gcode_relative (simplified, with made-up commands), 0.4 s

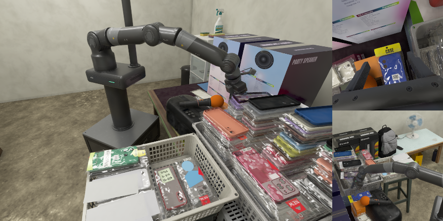R -13 876 294, -29 32 -90, 71 70 1, 89. Camera 840 898 715, -74 -40 -53, -46 89 -3

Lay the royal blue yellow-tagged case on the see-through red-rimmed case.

G91 G1 X0.2 Y0.3 Z-12.0 A-0.1 B0.0 C0.1 S89.1
